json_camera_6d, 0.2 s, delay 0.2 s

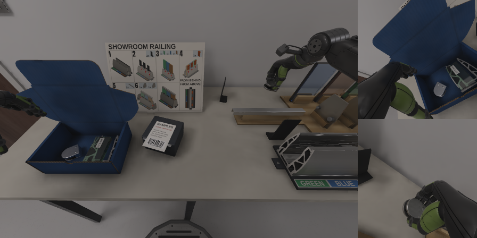R 411 -154 602, 0 70 71, 5 -71 70, 36, tips 17 22 124, 21 72 125, 3 73 125, -12 72 121, -27 70 109. L -388 24 341, 0 71 71, 0 71 -71, 96, tips 15 12 123, 21 -106 124, 4 -106 125, -13 -107 122, -28 -104 102. Base. Head 0 45. Camera 445, 0 -71 -71
{"right": {"position": [0.411, -0.154, 0.602], "rotation": [-0.999, -0.032, 0.038, 0.050, -0.710, 0.702], "gripper": 0.036, "thumb": [0.017, 0.022, 0.124], "index": [0.021, 0.072, 0.125], "middle": [0.003, 0.073, 0.125], "ring": [-0.012, 0.072, 0.121], "little": [-0.027, 0.070, 0.109]}, "left": {"position": [-0.388, 0.024, 0.341], "rotation": [1.000, 0.000, -0.002, -0.001, 0.706, -0.708], "gripper": 0.096, "thumb": [0.015, 0.012, 0.123], "index": [0.021, -0.106, 0.124], "middle": [0.004, -0.106, 0.125], "ring": [-0.013, -0.107, 0.122], "little": [-0.028, -0.104, 0.102]}, "base": [0.000, 0.000, 0.000], "head": [0.001, 0.785]}

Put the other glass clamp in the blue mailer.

{"right": {"position": [0.428, -0.162, 0.522], "rotation": [-0.999, -0.034, 0.034, 0.048, -0.707, 0.706], "gripper": 0.021, "thumb": [0.016, 0.061, 0.108], "index": [0.020, 0.051, 0.119], "middle": [0.004, 0.060, 0.122], "ring": [-0.012, 0.067, 0.120], "little": [-0.027, 0.070, 0.109]}, "left": {"position": [-0.388, 0.025, 0.340], "rotation": [1.000, 0.000, -0.002, -0.001, 0.707, -0.707], "gripper": 0.096, "thumb": [0.015, 0.012, 0.123], "index": [0.021, -0.106, 0.124], "middle": [0.004, -0.106, 0.125], "ring": [-0.013, -0.107, 0.122], "little": [-0.028, -0.104, 0.102]}, "base": [0.000, 0.000, 0.000], "head": [0.001, 0.784]}
